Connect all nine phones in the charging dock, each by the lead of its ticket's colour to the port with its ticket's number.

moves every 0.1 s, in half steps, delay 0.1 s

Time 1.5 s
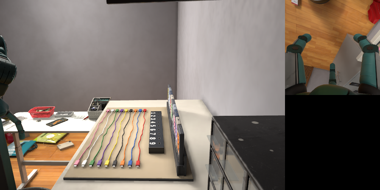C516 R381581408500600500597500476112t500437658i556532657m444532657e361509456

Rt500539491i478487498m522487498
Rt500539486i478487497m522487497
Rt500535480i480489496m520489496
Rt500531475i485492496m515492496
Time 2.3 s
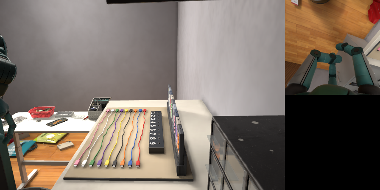C516 R381581408500600500597500476022t500521623i516509653m484509652e361509456

R522476477488500490500
R542454458478500482500t500500494
R554448456474506475500t500499495
R556454467476514473500
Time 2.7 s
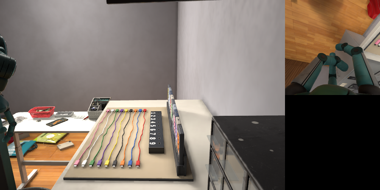C516 R386576404506600492597492477027t500530607i516509652m484509652e361510457

R555462478480520472500
R552466485482522471500t500500499
R549468489483524471500
R546468494485526470500
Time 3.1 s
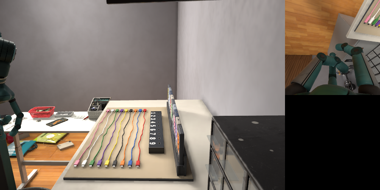C516 R397568397522594475590470468026t500529603i516509652m484509652e360512459

R543468499489526470500t500500501
R542468503494526471500
R540470506496528470500t500500502
R539468508498528470500t500501502
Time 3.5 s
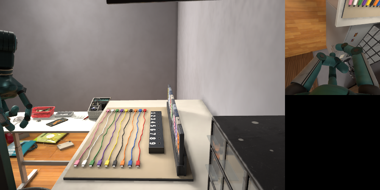C516 R407561396535586462575450456027t500529604i516509652m484509652e360515462

R536470513500528471500t500501502
R532470518502528471500
R529470522506528470500
R527470523508528472500
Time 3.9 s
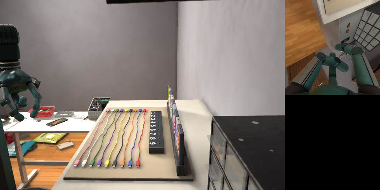C516 R414554398543577453553436443027t500530606i516509652m484509652e359518465

R526472527511526473500
R525474531513526473500
R520474537515526474500
R519476539519526475500
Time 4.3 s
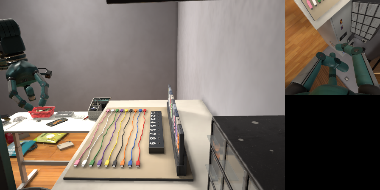C516 R420548404548571449527433431027t500530606i516509652m484509652e358521468

R518476543522526477500
R514478548524524478500
R511478553526522478500
R510480555526522480500
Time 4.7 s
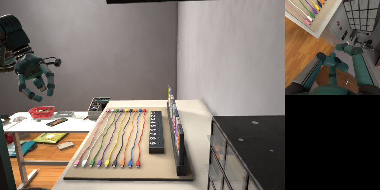C516 R424543413550571450503441419027t500530606i516509652m484509652e357524471

R510480557529522482500
R510476557531520481500
R511476559531518481500
R509476561533516483500
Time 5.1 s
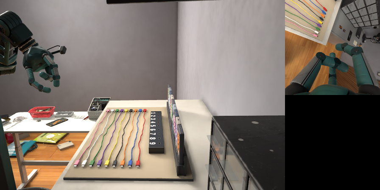C516 R426539424552573456482459411027t500530606i516509652m484509652e355526474

R506478564533514485500
R503478569536514486500
R501476571538512488500
R500476576539508490500
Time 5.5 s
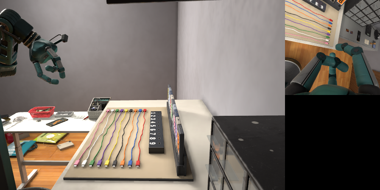C516 R428534438557575467468483407027t500530606i516509652m484509652e354529477

R496476577539506492500
R493476579540504493500
R487476583540502497500
R483474583541500499500
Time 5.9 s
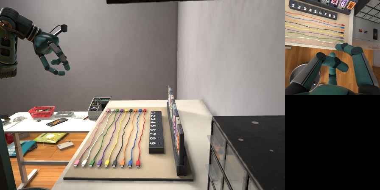C516 R427529454560578485463511408027t500530606i516509652m484509652e352531480

R479474584541498501500
R479474580539498502500
R485482552525498501500
R494494520510498500500
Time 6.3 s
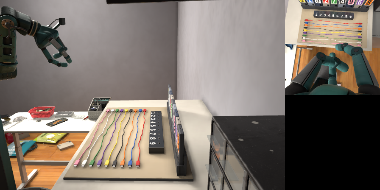C516 R424524472561579507463536414027t500530606i516509652m484509652e350533483

R500500502
hold
hold
hold
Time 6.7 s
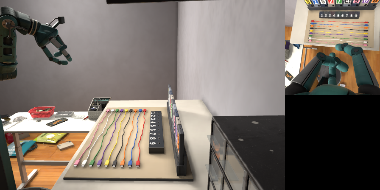C516 R423523475561579512464540416027t500530606i516509652m484509652e350533484

B503500500
B512500500
B524500500
B537500500
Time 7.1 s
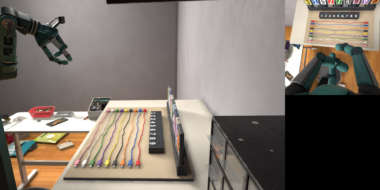C516 R424523475561579511464540416027t500530606i516509652m484509652e351533483

B549500500
B558500500
B564500499
B567500499
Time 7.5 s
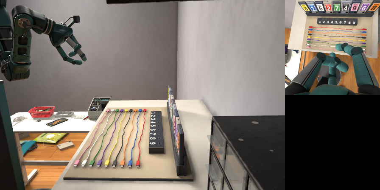C516 R442523470561579511464540416027t500530606i516509652m484509652e369533479

B568500499
B566500500
B561500500
B553500500
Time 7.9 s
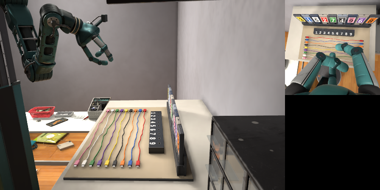C516 R469523463561579511464540416027t500530606i516509652m484509652e396533473

B543500500
B531500500
B518500500
hold
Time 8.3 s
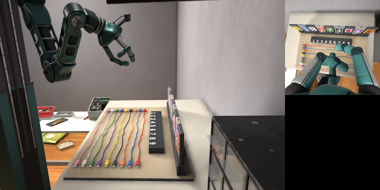C516 R488524459560579512464540416027t500530606i516509652m484509652e414533468

hold
hold
hold
hold
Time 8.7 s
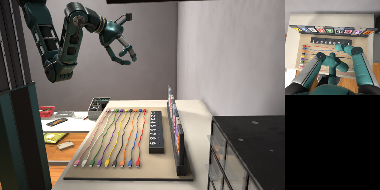C516 R488523459561579511464540416027t500530606i516509652m484509652e415533468

hold
hold
hold
hold
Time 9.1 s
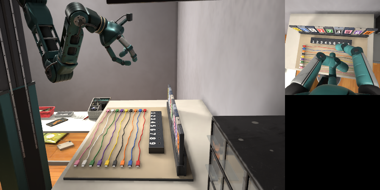C516 R489523458561579511464540416027t500530606i516509652m484509652e415533468

R498502500
R502514500e500514500
R502532500e500532500
R502548500e498546502
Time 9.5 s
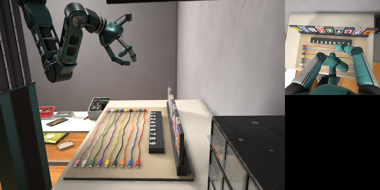C516 R489524459561579511464540416027t500530606i516509652m484509652e415534468

R500556500e495550505
R498554500e495548505
R498544500e500544500
R500540500e502542498
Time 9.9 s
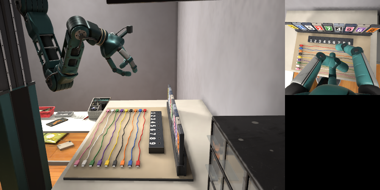C516 R489535459561579511464540416027t500530606i516509652m484509652e414544469

R500542500e502544500
R500538500e503542497
R500524500e507532494
hold
